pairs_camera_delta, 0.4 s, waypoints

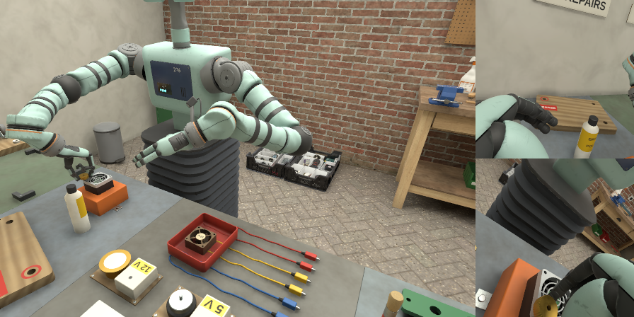R -456 51 850, -2 89 46, 77 -28 57, 11, tips 13 23 104, 13 56 106, 6 36 62. L -221 -10 725, -72 32 61, 49 -39 78, 73, tips 13 4 105, 18 -82 106, 4 -82 105. Base. Camera 544, 3 -89 -45

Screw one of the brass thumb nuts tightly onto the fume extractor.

R: position x=-1 y=+0 z=+0 rotation rx=+0.1 ry=+2.5 rz=+2.1 grip=-11 thumb thumb_x=+2 thumb_y=+21 thumb_z=-7 index index_x=+4 index_y=-25 index_z=-9 middle middle_x=+0 middle_y=+0 middle_z=-5 | L: position x=-1 y=+0 z=+0 thumb thumb_x=+0 thumb_y=+0 thumb_z=+0 index index_x=+0 index_y=-1 index_z=+0 middle middle_x=+0 middle_y=+0 middle_z=+0 | base forward=+0 left=+0 turn_left=+0.0
